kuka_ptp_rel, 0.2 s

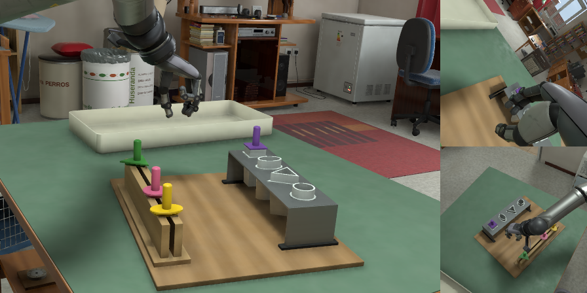R joints 115 25 66 110 -112 -58 78, 496 48 173, 1 -1 -100, 96 28 1, 24, tips 13 21 104, 20 58 105, 6 57 105, -8 34 55. Torso joints 784. Base. Camera 223 -959 432, 32 90 -30, 95 -32 6

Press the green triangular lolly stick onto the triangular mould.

PTP_REL {A1 0.64, A2 0.59, A3 -0.58, A4 6.58, A5 -3.01, A6 -1.87, A7 6.10}
